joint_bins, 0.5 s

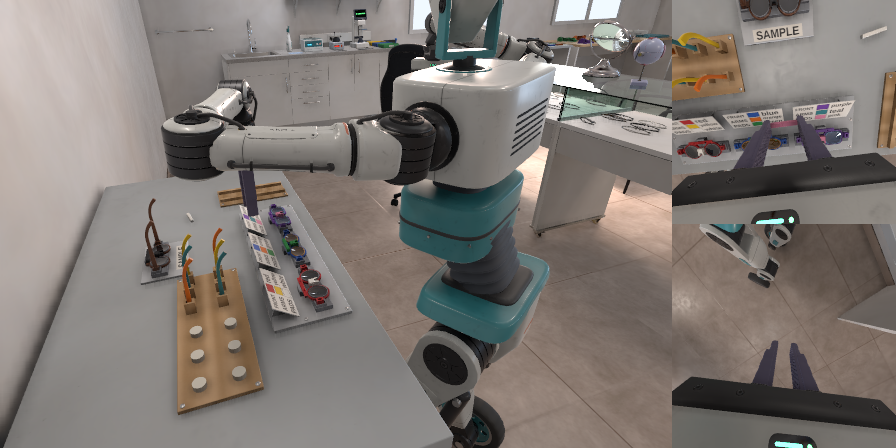R joints 132 82 -105 121 -70 110 -64, 319 -369 218, -1 0 -100, 96 29 -1, 22. L joints 96 50 -91 102 -85 93 -67, 463 241 111, -1 1 -100, 87 -49 -1, 48. Torso joints 367. Base. Camera -265 767 534, 57 -66 -48, -77 -64 -3

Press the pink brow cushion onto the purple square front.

128 128 128 128 128 128 128 45 113 69 119 84 117 109 138 77 129 128 128 128
